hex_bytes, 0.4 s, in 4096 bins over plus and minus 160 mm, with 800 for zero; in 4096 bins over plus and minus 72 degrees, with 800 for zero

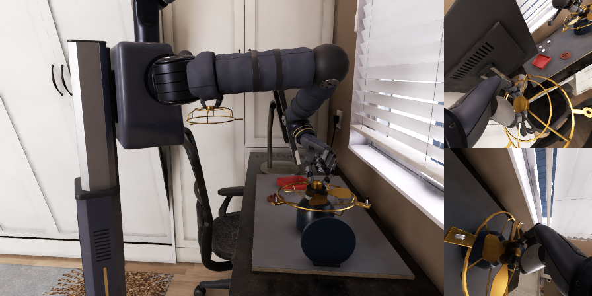R 262 298 837, -31 77 -56, 88 0 -48, 6, tips 16 32 123, 17 62 124, 7 44 63, -10 41 57, -22 41 52. L -53 129 1358, -1 100 0, -100 -1 8, 33, tips 15 -23 125, 23 -71 126, 7 -72 125, -10 -43 56, -22 -42 51. Base. Camera 454, 0 23 97, 100 2 0

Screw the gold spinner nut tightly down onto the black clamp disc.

80B80C7FE8AA7FF8CAFFF8057CF81E7F182F8258008008008058167F77F98127EE800800800800800800CFA8008008008008008008008008008008008008008008008018007FF
